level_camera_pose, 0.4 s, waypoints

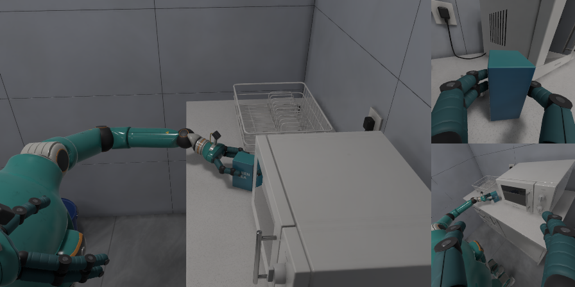R -222 422 401, 54 42 73, 72 22 -66, 126, tips 0 -75 146, 12 74 147, -12 74 147. L 88 754 1012, 84 14 -53, -54 1 -84, 51, tips 0 39 145, 12 -30 146, -12 -29 147. Camera 829, 0 55 84, 100 0 0
R444605350554542573572522434126t500500500i500500500m500500500 L522689503584514447446501416051t500500500i500500500m500500500

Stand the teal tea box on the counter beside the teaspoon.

L522691503584514447446501416036t500491499i500506499m500507499
